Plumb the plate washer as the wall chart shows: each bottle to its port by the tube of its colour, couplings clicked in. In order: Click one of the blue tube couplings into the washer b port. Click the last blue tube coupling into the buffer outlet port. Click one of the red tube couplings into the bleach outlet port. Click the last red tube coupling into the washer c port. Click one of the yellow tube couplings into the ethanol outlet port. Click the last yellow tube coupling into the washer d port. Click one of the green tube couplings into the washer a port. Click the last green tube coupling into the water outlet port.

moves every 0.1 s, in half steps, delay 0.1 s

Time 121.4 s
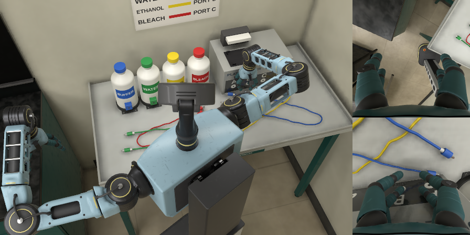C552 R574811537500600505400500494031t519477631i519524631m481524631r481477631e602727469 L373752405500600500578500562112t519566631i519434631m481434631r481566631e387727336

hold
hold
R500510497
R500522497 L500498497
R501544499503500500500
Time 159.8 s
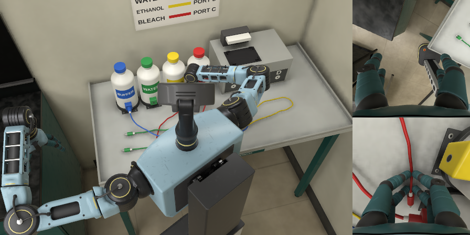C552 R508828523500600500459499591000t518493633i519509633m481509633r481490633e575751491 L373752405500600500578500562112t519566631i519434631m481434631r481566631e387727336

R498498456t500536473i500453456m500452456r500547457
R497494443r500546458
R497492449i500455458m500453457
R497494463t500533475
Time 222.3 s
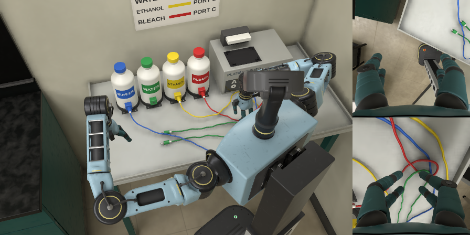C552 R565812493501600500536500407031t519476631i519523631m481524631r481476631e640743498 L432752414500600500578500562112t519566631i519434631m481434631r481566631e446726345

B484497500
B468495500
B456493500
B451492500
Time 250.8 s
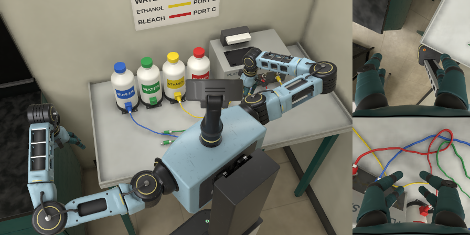C552 R571800515500600500437500423032t519476631i519524631m481524631r481476631e623723464 L391752407500600500578500563112t519566631i519434631m481434631r481566631e405726338

hold
hold
hold
hold
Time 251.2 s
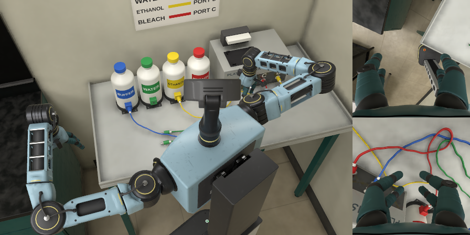C552 R570799515500600500437500423032t519476631i519524631m481524631r481476631e623723463 L390752407500600500578500563112t519566631i519434631m481434631r481566631e404726338

hold
R491500494500498500500
R482500490500494500500
R460500480500488500500
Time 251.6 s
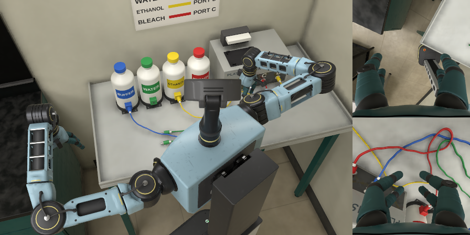C552 R570800515500600500437500423032t519476631i519524631m481524631r481476631e623723464 L390752407500600500578500563112t519566631i519434631m481434631r481566631e404726338

R438500472500482500500
R409500461500474500500
R387500453500468500500
R370502447500464500500
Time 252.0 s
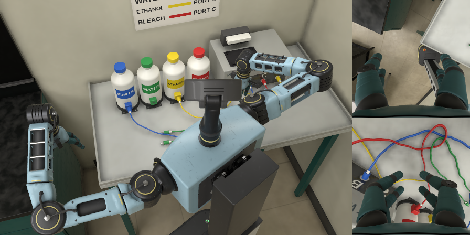C552 R559800510501600500446500416032t519476631i519524631m481524631r481476631e619726471 L390752407500600500578500563112t519566631i519434631m481434631r481566631e404726338

R360502443501462501500
R354502440500460503500
R353500439500460503500
R353500439500460503500e382562591
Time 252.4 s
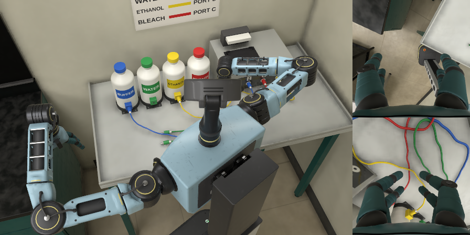C552 R539800503501600500463501407032t519476631i519524631m481524631r481476631e611732482 L390752407500600500578500563112t519566631i519434631m481434631r481566631e404726338

R353502439500460503500e368558583
R355510439500460500500e359554572
R360520440500462500500e353556555
R374534446500464503500
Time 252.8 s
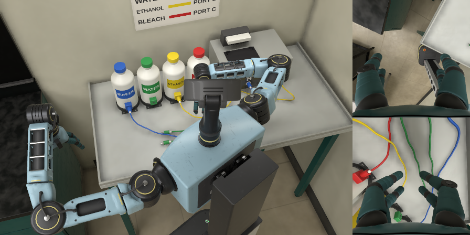C552 R512801492501600500487500401032t519476631i519524631m481524631r481476631e584745499 L390752407500600500578500563112t519566631i519434631m481434631r481566631e405726338

R391546454500466503500
R419556465500472503500
R443558475500478503500
R470548485
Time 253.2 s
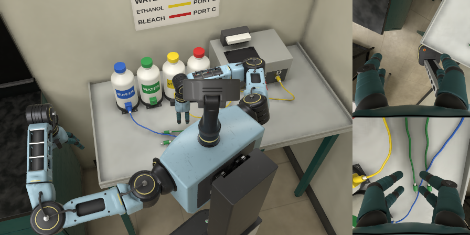C552 R495807485501600500504500400032t519476631i519524631m481524631r481476631e570751501 L390753407500600500578500563112t519566631i519434631m481434631r481566631e405726337

R487536493500494503500
R499522499
R501512499
hold
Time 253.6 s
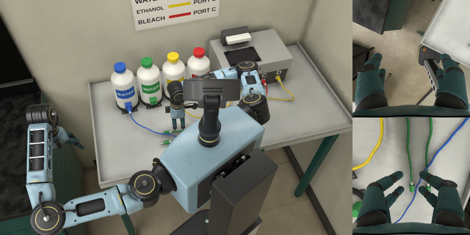C552 R491814483500600500510500400032t519476631i519524631m481524631r481476631e565754500 L390753407500600500578500563112t519566631i519434631m481434631r481566631e405726337

R503502500
hold
hold
hold
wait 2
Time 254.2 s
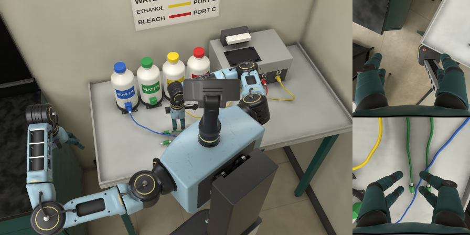C552 R491815483500600500510500400032t519476631i519524631m481524631r481476631e565754500 L390753407500600500578500563112t519566631i519434631m481434631r481566631e405726337

hold
hold
R503498500
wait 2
R504512504500494500500
R506526508500490500500
R507546510
R506558506
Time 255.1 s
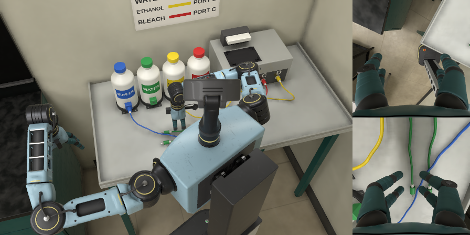C552 R491818485500600500513500401032t519476631i519524631m481524631r481476631e566755500 L390753407500600500578500563112t519566631i519434631m481434631r481566631e405726337

R504558501
R499548499501498501500
R489532494
R477518489
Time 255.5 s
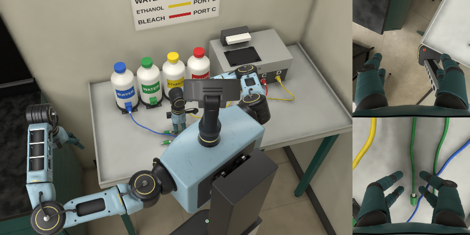C552 R491826485500600500514500401032t519476631i519524631m481524631r481476631e566758499 L390752407500600500578500563112t519566631i519434631m481434631r481566631e405726337

R467508487
R463502489
R465498490
R470498493
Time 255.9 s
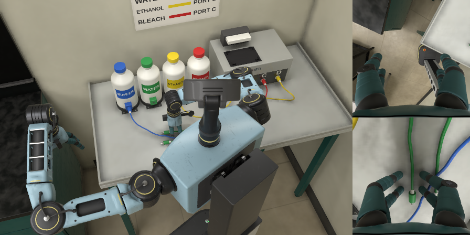C552 R486828483500600500515500401032t519476631i519524631m481524631r481476631e561760498 L390753407500600500578500563112t519566631i519434631m481434631r481566631e405726337

R482498496
hold
hold
hold
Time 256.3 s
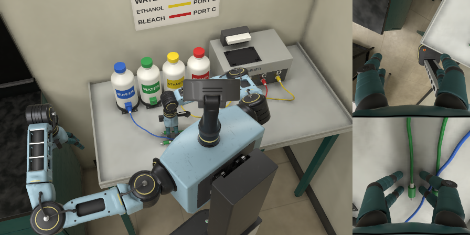C552 R483828482500600500515500401032t519476631i519524631m481524631r481476631e557761498 L390753407500600500578500563112t519566631i519434631m481434631r481566631e405726337

R497500497500502500500t500504500i500496500m500495500r500505500
R493500496
R493500496t500504500i500496500r500505500
Rt500504500i500496500m500495500r500505500
Rt500504500i500496500m500495500r500505500
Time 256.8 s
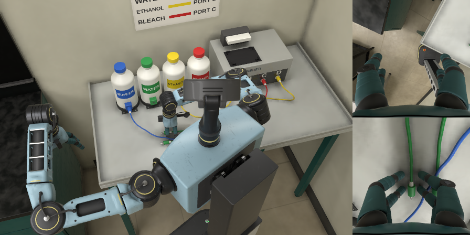C552 R482828482500600500514500401024t519480631i519521631m481520631r481480631e556761497 L390753407500600500578500563112t519566631i519434631m481434631r481566631e405726337

Rt500504500i500496500r500505500
Rt500504500i500496500m500496500r500505500
Rt500504500i500496500m500501500r500501500
Rt500504500i500496500m500501500r500499500
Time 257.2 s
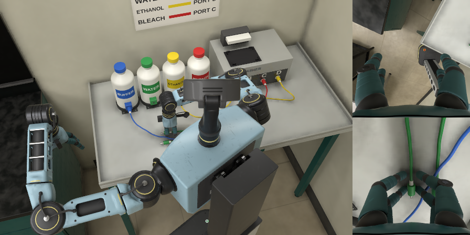C552 R481828482500600500514500401014t519485631i519516631m481516631r481484631e555761497 L390753407500600500578500563112t519566631i519434631m481434631r481566631e405726337

Rt500504500i500496500
Rt500504501i500496501m500499500
Rt500504500i500496500
Rt500505500i500495500
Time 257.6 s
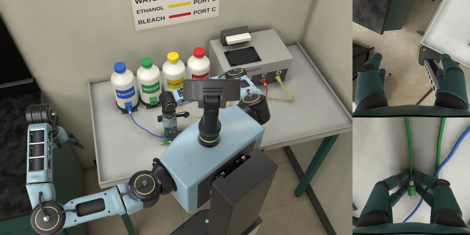C552 R481828482500600500514500401005t519490631i519511631m481517631r481484631e555761497 L390753407500600500578500563112t519566631i519434631m481434631r481566631e405726337

Rt500506500i500494500
hold
Ri500493499r500501500
Rt500515492i500479489m500480492r500520492
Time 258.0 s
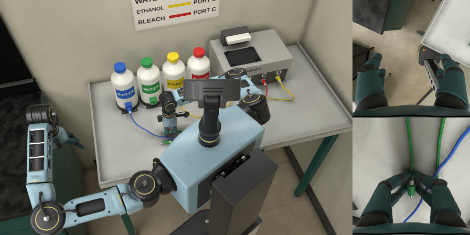C552 R481828482500600500514500401003t519491633i519511633m481517631r481483631e555761498 L390753407500600500578500563112t519566631i519434631m481434631r481566631e405726337

Rt500527483i500463474m500463478r500537478
Rt500535474i500453458m500454464r500546464
hold
hold
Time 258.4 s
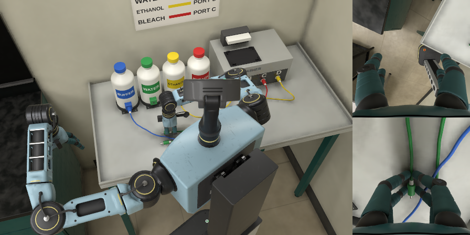C552 R481828482500600500514500401001t519492632i519509632m481513631r481487631e555761497 L390753407500600500578500563112t519566631i519434631m481434631r481566631e405726337

hold
R503490500
R503478500500502500500
R510454504501506501500
R523436508500512500500
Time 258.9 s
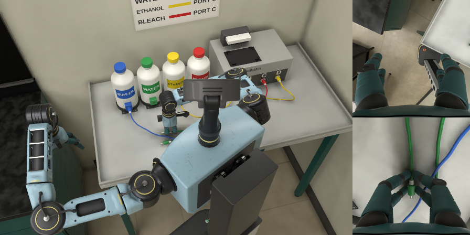C552 R481827482500600500514500401001t519492632i519509632m481513631r481487631e555760498 L390753407500600500578500563112t519566631i519434631m481434631r481566631e405726337

R543420517499522501500
R564412526499534501500e567456515
R591410539499548501500e593448511
R613416550500560500500
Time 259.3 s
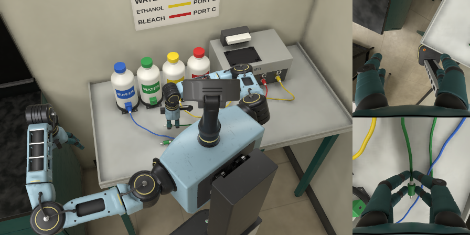C552 R486815484499600500503500400001t519492632i519509632m481513631r481487631e562756500 L390753407500600500578500563112t519566631i519434631m481434631r481566631e405726337

R632432560500568500500
R642450564500572500500
R646472566499574501500
R647488564499574501500
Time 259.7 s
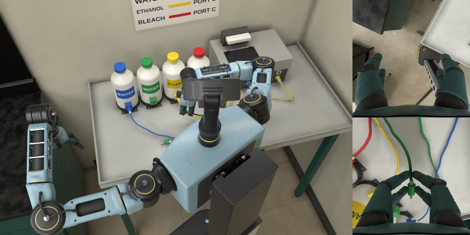C552 R508802495498600501463500407001t519492632i519509632m481513631r481487631e589745497 L390752407500600500578500563112t519566631i519434631m481434631r481566631e405726337

R647502567500574500500
R647514567499574499500
R647528567500574500500
R645540567500574500500
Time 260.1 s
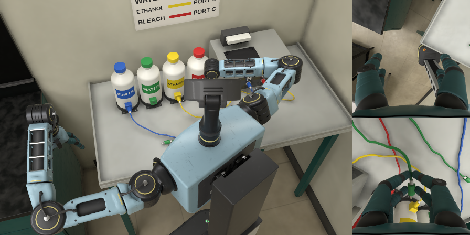C552 R532803506497600501429499430001t518492632i519509632m481513631r481487631e609735484 L390752407500600500578500563112t519566631i519434631m481434631r481566631e405726337

R640550568501570499500
R631554570501562499500
R614556567501552499500
R594552559501540499500
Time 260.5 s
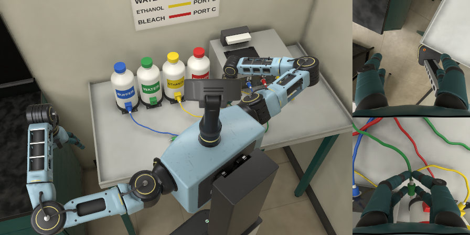C552 R555811518498600502407499462000t518492632i519509632m481513631r481487631e616728477 L390752407500600500578500563112t519566631i519434631m481434631r481566631e405726338

R565542545503526500500
R543530531
R521516515
R510508507501502499500
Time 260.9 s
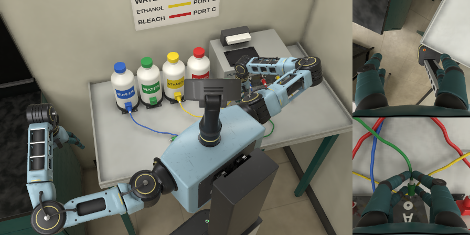C552 R565818525498600503403499476000t518492632i519509632m481513631r481487631e616728476 L390752407500600500578500563112t519566631i519434631m481434631r481566631e405726338

hold
hold
hold
hold
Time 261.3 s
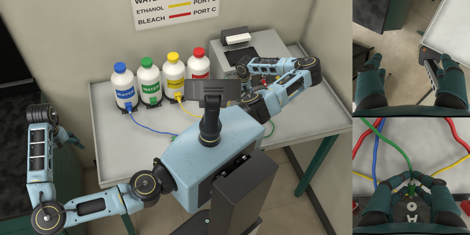C552 R566819526499600503403500477000t518492632i519509632m481513631r481487631e616728477 L390752407500600500578500563112t519566631i519434631m481434631r481566631e405726338

hold
hold
R499498496
hold
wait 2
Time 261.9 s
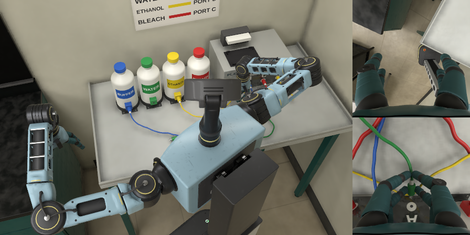C552 R566819526499600503403500477000t518492632i519509632m481513631r481487631e616728477 L390752407500600500578500563112t519566631i519434631m481434631r481566631e405726338

R499498504504498501500
R496496513510496501500
R494496523510496501500
R492498531
R492498531
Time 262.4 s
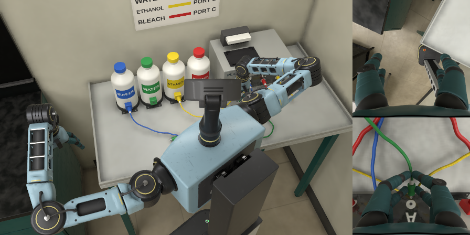C552 R565818528498600507403500475000t518492632i519509632m481513631r481487631e615729477 L390752407500600500578500563112t519566631i519434631m481434631r481566631e405726338

R493498527501500501500
R496498521
R496496518
R496496518
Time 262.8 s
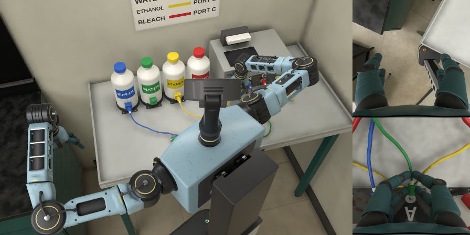C552 R564819533498600508403500475000t518493632i519509632m481513631r481487631e614731479 L390752407500600500578500563112t519566631i519434631m481434631r481566631e405726338

R494494520
R493496521
R494498523
R494498523
